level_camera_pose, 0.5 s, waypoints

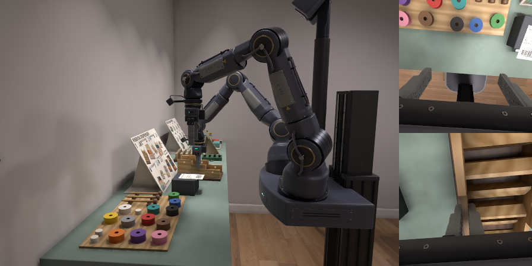R -7 369 1430, 0 100 0, 19 0 98, 9. L -24 154 998, 0 100 0, 9 0 100, 110. Base. Camera 444, 0 13 99, 100 0 0
R498592608500600500519500598009 L494538500500600500509500600110 B500500500

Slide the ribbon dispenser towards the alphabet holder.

R499592620500600500519500598000
